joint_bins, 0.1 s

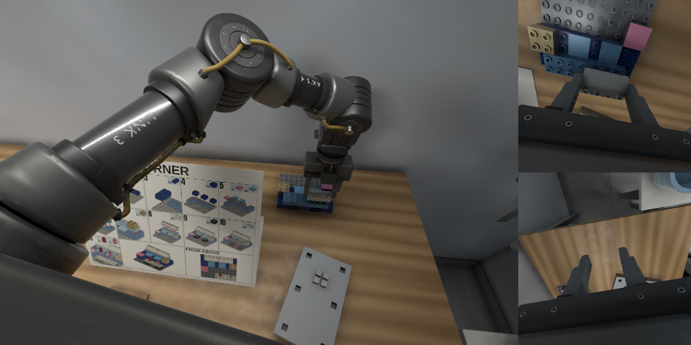R joints 127 53 -124 127 -74 15 57, 419 -359 242, 0 0 -100, -97 -22 0, 42. L joints 96 -14 -124 65 -60 26 1, 529 -43 82, -12 -2 -99, 15 -99 0, 63. Torso joints 718. Base. Head 15 52. Camera 123 19 647, 59 16 -79, 26 -97 0

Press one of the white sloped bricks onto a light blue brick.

128 128 128 128 128 128 128 97 128 128 128 128 128 128 128 122 128 128 128 128 128 128
